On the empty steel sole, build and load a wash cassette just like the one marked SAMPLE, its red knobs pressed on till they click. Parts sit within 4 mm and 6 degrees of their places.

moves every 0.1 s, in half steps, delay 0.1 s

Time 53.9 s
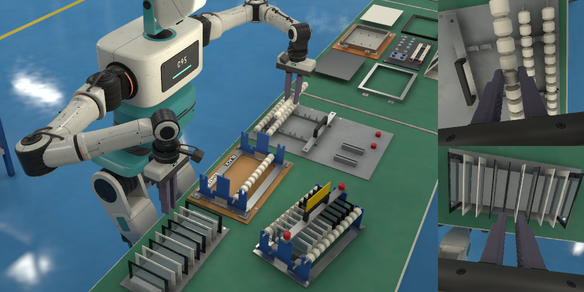C536 R472739504500600500448500414015e399686493 L569746653501600500414500551023e544688721

L428496419e543502448
L427500421e546500437
L427500421
L427500421
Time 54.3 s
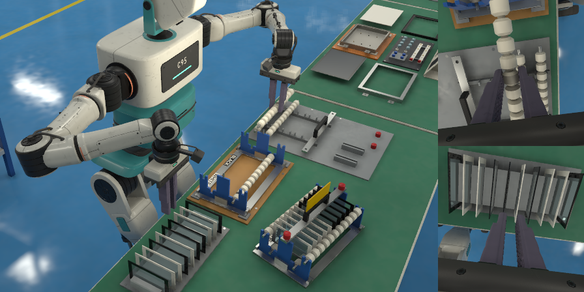C536 R472739504500600500448500414015e399686493 L553745635500600501414500551023e555688707

L428500419
L430500418
L432500417
L437500414e521492384
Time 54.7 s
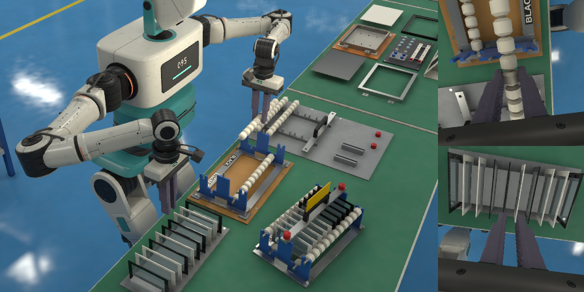C536 R472739504500600500448500414015e399686493 L539746620500600501414500551023e562688690

L437502412
L441508410
L446514414
L458526430
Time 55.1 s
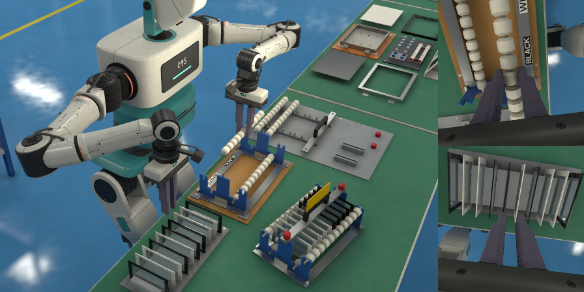C536 R472739504500600500448500414015e399686493 L525747600500600501414500551023e564688663

L471536452
L486534476
L498522492
L502510499
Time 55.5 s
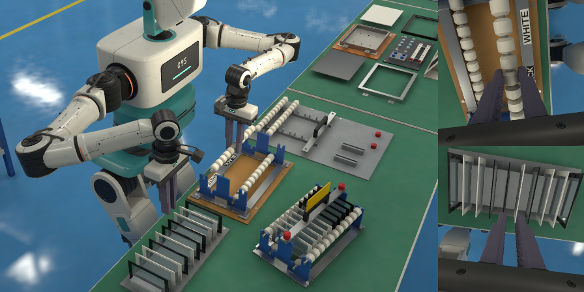C536 R472739504500600500448500414015e399686493 L518753589500600501414500551023e562691650

L500502500
hold
hold
L501518502
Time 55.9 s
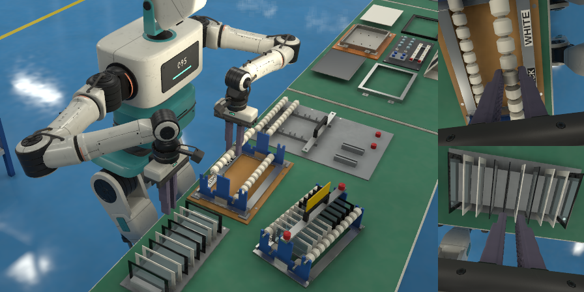C536 R472739504500600500448500414015e399686493 L518755589500600500414500551023e562692650

L501540502
L500558500
L500564500
L500556500e497524502
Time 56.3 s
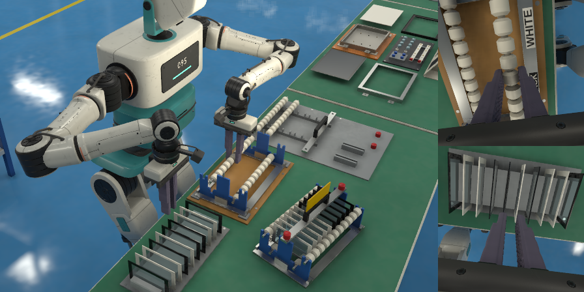C536 R472739504500600500448500414015e399686493 L518766589500600500414500551023e561699650

L500544500e497514499
L500530500e497512499
L500520500
hold
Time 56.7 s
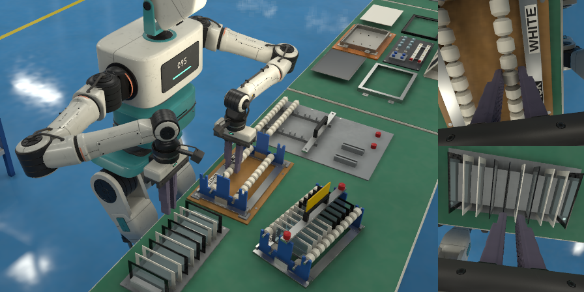C536 R472739504500600500448500414015e399686493 L518774589500600500414500552023e561701650

L500502500
L500500500
hold
L500500500500500500514
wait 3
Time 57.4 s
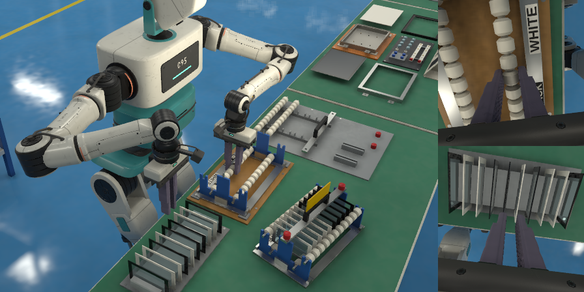C536 R472739504500600500448500414015e399686493 L518774589500600500414500551024e561702651

hold
hold
hold
hold
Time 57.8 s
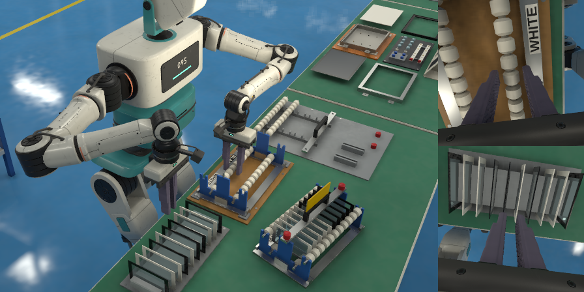C536 R472739504500600500448500414015e399686493 L518774589500600500414500551037e561702651

L500472500
L500440500
L502416503
L506402510
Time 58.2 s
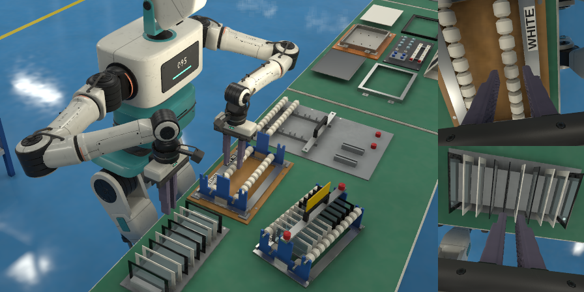C536 R472739504500600500448500414015e399686493 L519763589500600500414500551037e562696651

L516406527
L529424548
L542448570
L551470584
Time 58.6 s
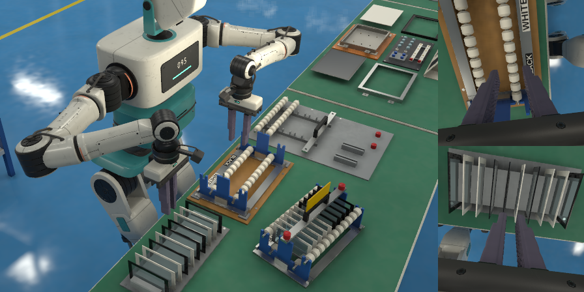C536 R472739504500600500448500414015e399686493 L525746599500600499414500552037e564688663

L555486591
L556496593e491498620
L556502593e478498623
L556506593e467500620
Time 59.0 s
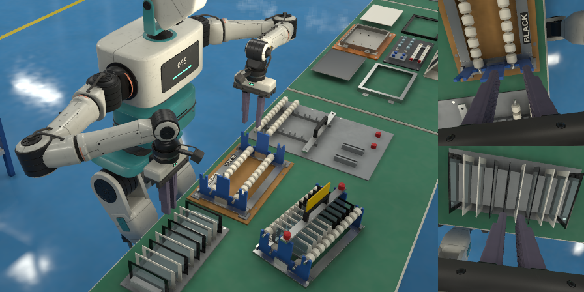C536 R472739504500600500448500414015e399686493 L535744617500600499414500552037e563687683

L556510593
L556516590
L557524587
L559528586
